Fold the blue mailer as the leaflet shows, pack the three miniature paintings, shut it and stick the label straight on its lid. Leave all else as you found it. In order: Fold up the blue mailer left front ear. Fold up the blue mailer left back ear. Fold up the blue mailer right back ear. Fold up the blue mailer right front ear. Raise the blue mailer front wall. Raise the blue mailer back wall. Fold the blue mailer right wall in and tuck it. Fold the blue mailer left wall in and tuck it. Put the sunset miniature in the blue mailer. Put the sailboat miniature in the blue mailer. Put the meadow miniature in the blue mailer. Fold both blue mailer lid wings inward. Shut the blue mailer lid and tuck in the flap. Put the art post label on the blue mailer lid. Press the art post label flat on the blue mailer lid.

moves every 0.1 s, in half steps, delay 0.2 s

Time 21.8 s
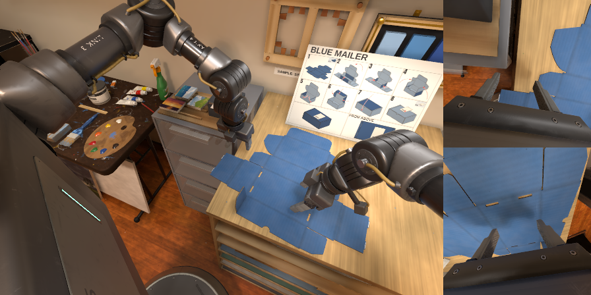C549 R551642322468593519448500415080e575553251 L509642376514597522585500448070e456539386

R500526498 L502522498
R498520500 L500514498
R498518498 L508508495
L519504491
L519504489
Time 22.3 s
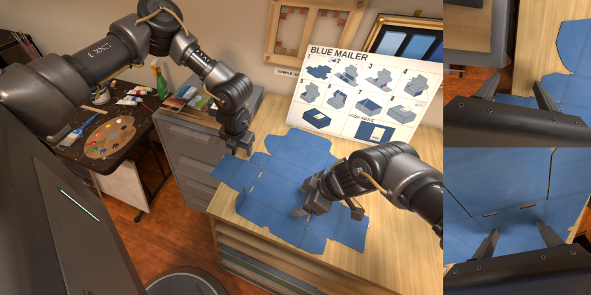C549 R551647322468593520448500415080e575557251 L510648375514596523586500449070e460544384

L512502495
L510498497
L510492497
L510482495
L512474493
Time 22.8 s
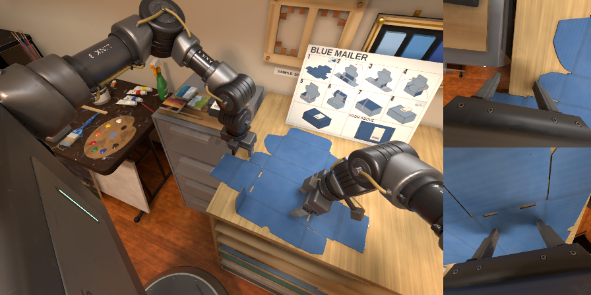C549 R551647322468593519448500415080e575557252 L512648374513596523586501449069e461544383

L517468491
L521464487
L529462484
L535466480
L546482473
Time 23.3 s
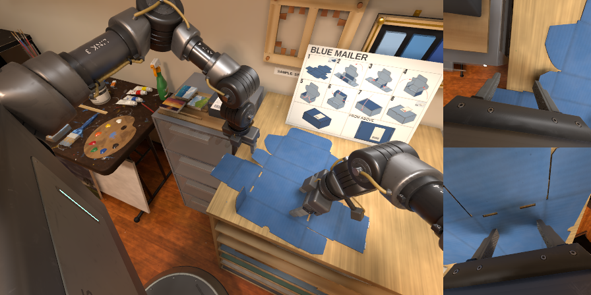C549 R551647322468593519448500415080e575557251 L514641373513596523586501449069e462540382

L556500468
L562520464e557514458
L566528464
L565532462
L562528464
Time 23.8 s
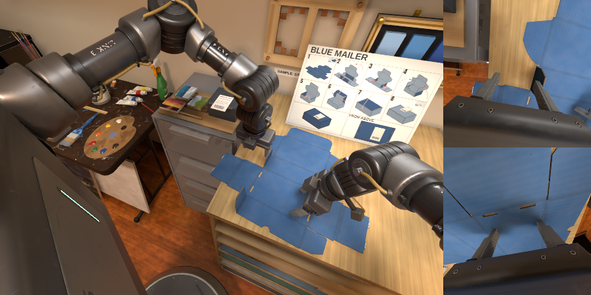C549 R551647322468593520448500415080e575557251 L525639366513596523586500449070e470539376

L560512466
L554496469
L531486482
L510482497
L498488506
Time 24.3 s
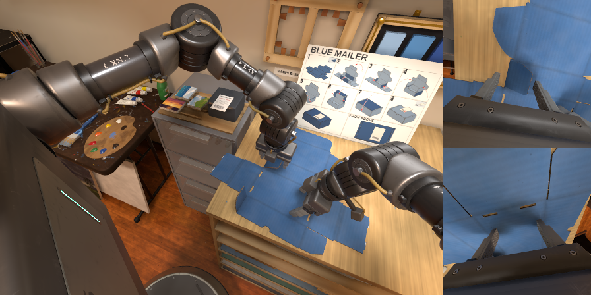C549 R551647322468593520448500415080e575557251 L539642357513597523586500448070e483544364

hold
hold
hold
hold
hold
L502502504
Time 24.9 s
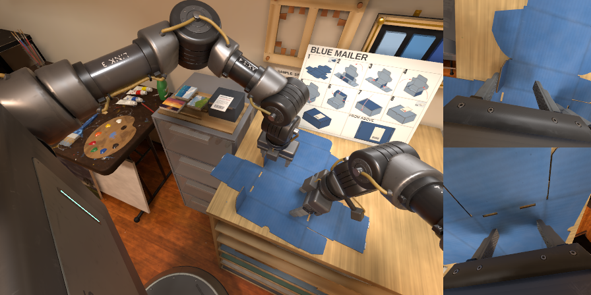C549 R551647322468593520448500415080e575557251 L539640357513596523586500449070e483542364

hold
L502502504
hold
L502502502
hold
R496514500 L498502496
R496500500 L480502463
R500484498502494498497 L464500430498498500500e505488492
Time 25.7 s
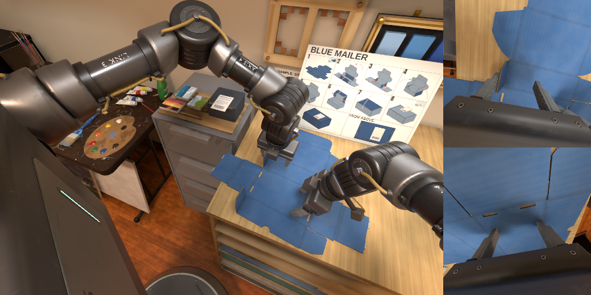C549 R551647322468593520448500415080e575557251 L539640358513596523586500449070e483542364

R520470495509474489500 L465498428490480497500
R545462493514454475500e504444498 L477496448482460497503
R557464494518440467500e500436498 L488498469474446494500
R560470498518436467497e498438498 L495502480470440494500
R566476498514436467500e496448500 L497502484468436492500
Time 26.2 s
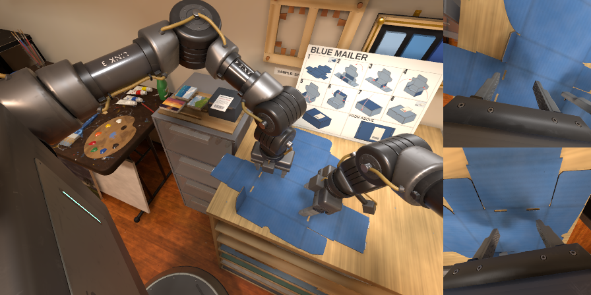C549 R557642321474595519467510406077e575552251 L533640344512598517593495464070e483542364

R568480498510436467500 L499502484470436492500
R572486499506436466500 L499500482470436492500
R578492499504434466500e489478513 L497500482470436494504
R580498503502434466500e493496510 L497500482470436494500
R580502505502434464497e498508506 L499500484470436492500
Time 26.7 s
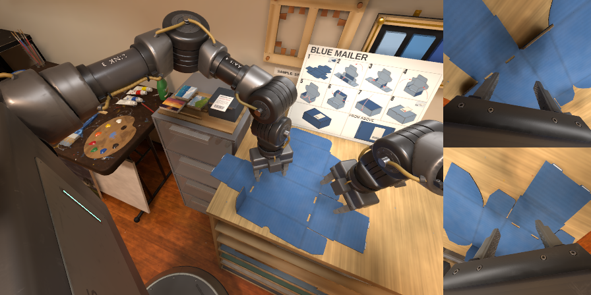C549 R574637320491598519526521406074e574539251 L533640340514599499597486521077e477548371

R580504503500434464500e500516504 L499502482470436492500
R580502503500436466497e504518496 L499500482470436492500
R568510502502446472500e506524494 L497500482470436492500
R552518501502456476500e506524494 L497500484472440492503
R530516500501474486500e504518496 L499500490480462495500
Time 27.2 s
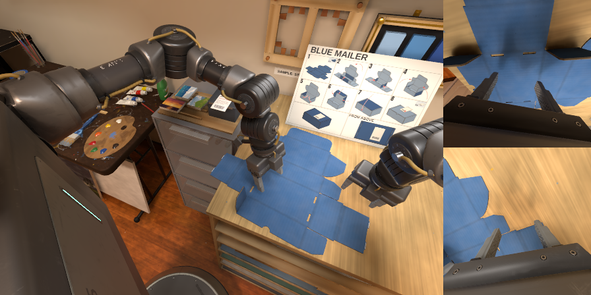C549 R593637321508598520576507436071e573541253 L532640336525595484570493571077e467557379

R512506501
L500500498498498500500
L500500498
hold
hold
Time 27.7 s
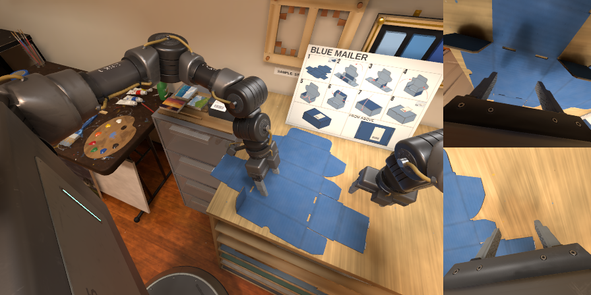C549 R599639322513597522586500448071e574544252 L532640334532593480552500586080e462562383

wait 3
L498498498
hold
L498498498
hold
hold
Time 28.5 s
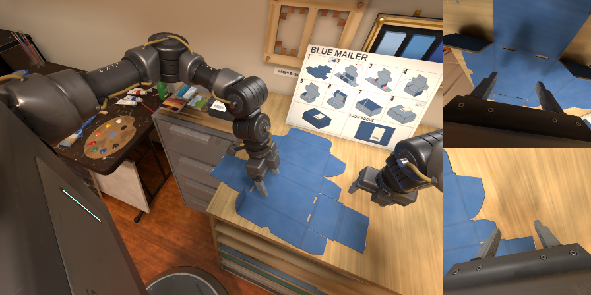C549 R599639321513597522586500448071e574544252 L532640334532593480552500585080e462562383

hold
R498522500 L500520500
R496542502500502498500 L500538500
R496546502 L500544500
R498532502 L502532500
R498522500 L500524500
R496514500 L498520498
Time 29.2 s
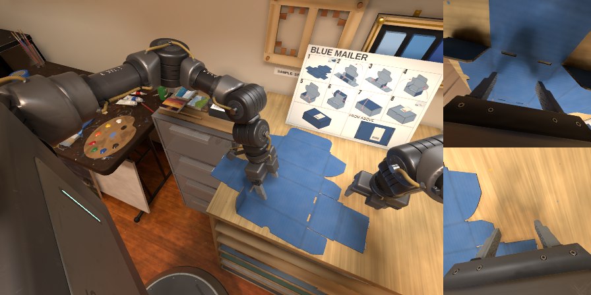C549 R598645322514597522585500448071e574549254 L532645334532593480552500585080e462566382

R490508505
R483506511
R483504513 L498518498
R487502509
R493498508
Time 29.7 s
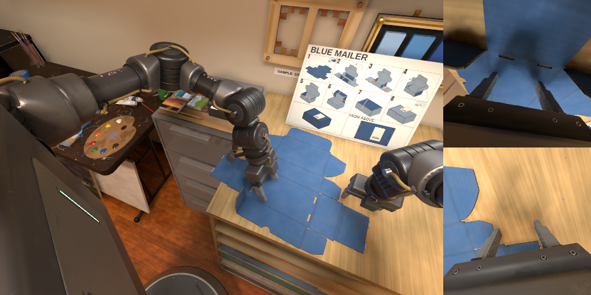C549 R597648322515596522585499447069e573551254 L532647334533592480552500585080e461567382

R496492506
R493482508500498502500
R491474509 L498518498
R485468511
R481466513
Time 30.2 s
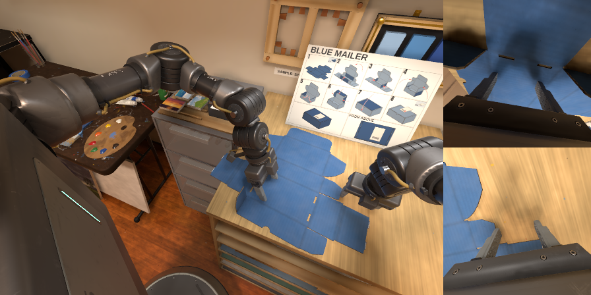C549 R596647323515596522585499447069e573550255 L532647334532593481552500586080e462567382

R475464518
R469470522
R456482529
R448500535
R439522540
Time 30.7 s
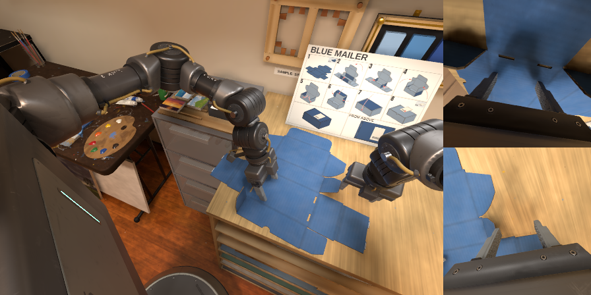C549 R592638325515596522585499448069e572544256 L532647334533593481552500586080e461567382

R437530540
R437532540
R441528538
R444512536
R450498533
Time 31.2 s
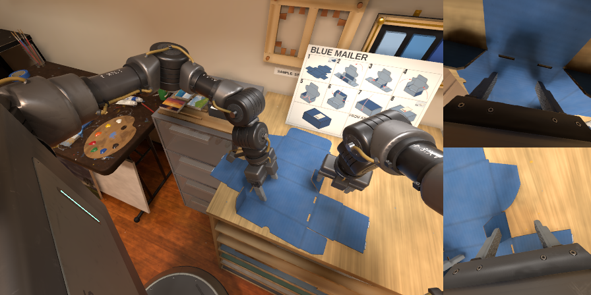C549 R578642334514597522585500448070e566547264 L532647334533592480552500586080e461568382

R473486520
R492482499
R493486459e526470470
R483492421
R489496397
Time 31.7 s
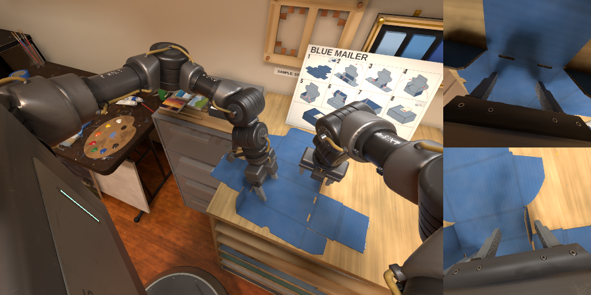C549 R568641340514597522585500448071e561547269 L532647334533592480552500586080e461568382

R507496394
R525496393
R537496396
R539500396
R537506396
